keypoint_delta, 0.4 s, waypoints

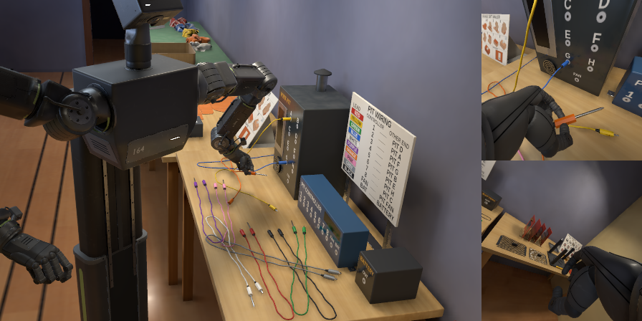R -316 648 802, 33 94 -10, 90 -34 -27, 13, tips 14 22 91, 14 58 91, 6 37 62, -9 34 56, -18 33 50. L 89 880 1781, 46 82 -34, -35 -18 -92, 3, tips 14 -26 91, 16 -45 92, 5 -38 53, -9 -36 47, -19 -35 43. Base. Camera 994, 2 42 91, 100 -5 0

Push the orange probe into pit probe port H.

R500500500496501501504498499t500500500i500499500m500500500r500500500l500500499 L542504520530495530511499522t503482490i504517487r500500500l500500500 B500500500
